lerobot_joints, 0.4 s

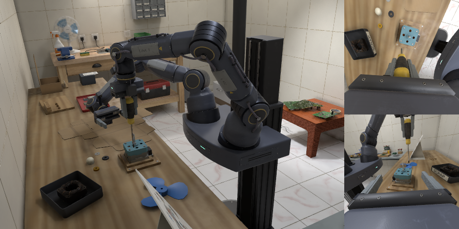R joints 45 62 33 75 23 91 54, 468 -193 132, -25 97 -7, 97 25 0, 110. L joints -8 38 38 83 -38 82 -28, 457 16 247, 0 0 -100, -99 -15 0, 29. Torso joints 501. Base. Camera 698 995 640, -36 -85 -38, -91 40 -5
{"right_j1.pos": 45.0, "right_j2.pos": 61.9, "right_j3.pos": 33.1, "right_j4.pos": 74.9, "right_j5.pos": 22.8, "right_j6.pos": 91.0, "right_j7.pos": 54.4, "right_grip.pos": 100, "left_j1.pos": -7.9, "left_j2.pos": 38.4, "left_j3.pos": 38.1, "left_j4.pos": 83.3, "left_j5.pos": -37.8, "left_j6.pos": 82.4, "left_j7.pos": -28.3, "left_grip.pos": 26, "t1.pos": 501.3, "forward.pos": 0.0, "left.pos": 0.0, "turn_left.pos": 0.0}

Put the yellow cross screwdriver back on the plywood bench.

{"right_j1.pos": 42.8, "right_j2.pos": 56.7, "right_j3.pos": 36.2, "right_j4.pos": 88.8, "right_j5.pos": 29.1, "right_j6.pos": 76.5, "right_j7.pos": 54.1, "right_grip.pos": 51, "left_j1.pos": 4.2, "left_j2.pos": 35.4, "left_j3.pos": 48.9, "left_j4.pos": 89.4, "left_j5.pos": -40.9, "left_j6.pos": 83.8, "left_j7.pos": -72.1, "left_grip.pos": 0, "t1.pos": 500.0, "forward.pos": 0.0, "left.pos": 0.0, "turn_left.pos": 0.0}
